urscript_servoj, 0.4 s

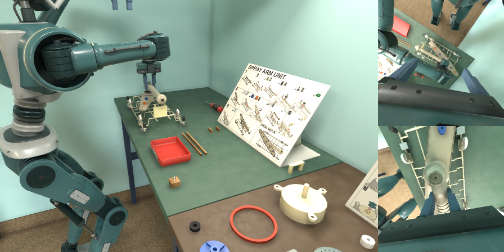R joints 94 8 -94 79 -86 88 -4, 479 17 137, -1 -2 -100, 96 -28 0, 28. L joints 141 3 -93 65 -42 111 -109, 351 -27 493, 0 2 -100, -1 100 2, 110. Torso joints 388. Base. Camera -128 -1009 466, 58 70 -42, 77 -64 0
servoj([1.6321, 0.1443, -1.6491, 1.3703, -1.4974, 1.5344, -0.0647]) # right
rq_move(190) # right
servoj([2.4683, 0.0537, -1.6157, 1.1400, -0.7281, 1.9336, -1.9080]) # left
rq_move(0) # left
set_torso([0.388])
set_base([0.000, 0.000, 0.0000])

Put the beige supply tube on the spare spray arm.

servoj([1.6172, 0.1499, -1.6576, 1.3851, -1.5135, 1.5132, -0.0516]) # right
rq_move(254) # right
servoj([2.4683, 0.0544, -1.6157, 1.1408, -0.7281, 1.9333, -1.9079]) # left
